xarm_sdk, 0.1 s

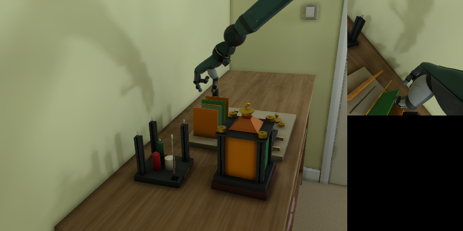R 574 -426 967, -8 -14 -99, 88 -47 0, 21, tips 15 22 124, 15 72 125, 7 43 74. Base. Camera 750 738 1353, -4 -92 -38, -100 6 -6
arm.set_servo_cartesian([573.6, -426.4, 966.5, -179.8, 9.3, 62.0])
arm.set_gripper_position(187)
arm.move_thumb(15.0, 21.5, 124.1)
arm.move_index(15.4, 72.0, 125.5)
arm.move_middle(6.5, 43.2, 74.1)
base.move(0.0, 0.0, 0.0)

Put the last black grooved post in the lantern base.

arm.set_servo_cartesian([549.1, -476.7, 965.7, -179.9, 12.4, 61.5])
arm.move_thumb(15.7, 21.8, 124.9)
arm.move_index(15.4, 71.9, 125.5)
arm.move_middle(6.5, 43.4, 73.9)
